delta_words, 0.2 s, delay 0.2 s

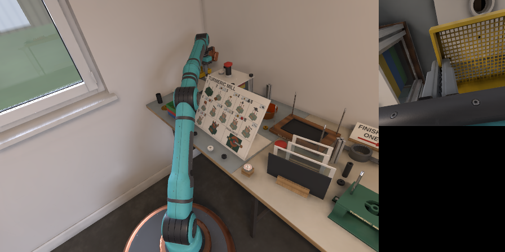R 23 614 1416, 0 100 0, -63 0 78, 3. Base. Camera 754, -9 60 79, 99 15 0

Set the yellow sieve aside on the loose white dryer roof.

R right 6 down 64 away 12 cw 3 open 1
